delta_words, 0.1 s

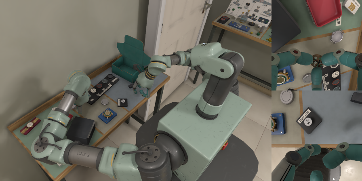R 46 808 761, -38 92 9, 89 34 29, 10, tips 0 0 147, 17 9 109, -17 9 108. L -248 808 653, -19 95 24, -94 -25 23, 17, tips 0 17 133, 14 -8 134, -14 -8 132. Base. Camera 918, 4 72 69, 100 -5 0

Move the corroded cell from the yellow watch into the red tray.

R right 31 up 10 away 23 tipaway 5 cw 1 tipright 8 open 1t500501501i500500500m500500500 L left 58 down 16 near 13 tipnear 4 cw 7 tipleft 2 close 15t500493495i490507492m509506493 B500500500
